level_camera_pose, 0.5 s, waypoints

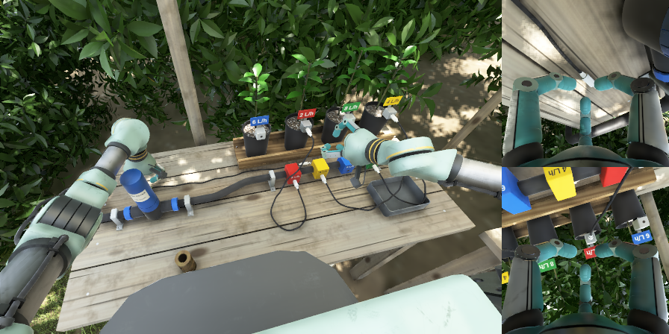R 240 479 477, -32 57 75, -76 -63 15, 31, tips 0 -23 132, 21 12 133, -20 12 132. L -365 657 450, -17 98 -3, 6 -2 -100, 30, tips 0 23 133, 20 -11 132, -20 -12 132. Base. Camera 683, 0 78 63, 100 0 0
R560620369468557575424437515031t500500500i500500500m500500500 L409664363483598497506498400030t500500500i500500500m500500500 B500500500

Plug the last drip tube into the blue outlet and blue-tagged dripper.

Ri500500501m499501500 L409670362483598497506498400030i500499500
